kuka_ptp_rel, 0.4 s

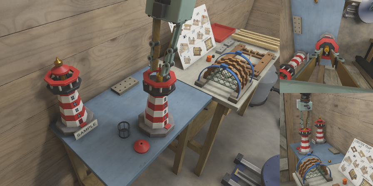R joints -38 42 85 9 48 -58, 717 585 297, 0 14 -99, -100 -1 0, 34. Torso joints 179. Camera 375 1061 664, 52 -57 -64, -74 -67 0

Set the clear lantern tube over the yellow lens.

PTP_REL {A1 0.00, A2 -0.49, A3 -0.39, A4 -0.11, A5 0.86, A6 0.17}
